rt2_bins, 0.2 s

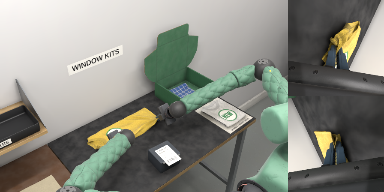R 847 -93 37, 69 1 -72, -72 -1 -69, 4. L 844 240 39, 69 1 -72, 72 1 69, 5. Base. Camera -201 833 1223, 63 -50 -59, -63 -78 -2

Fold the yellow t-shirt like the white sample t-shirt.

0 125 128 125 128 125 128 255 126 128 126 129 125 127 255 128 128 128
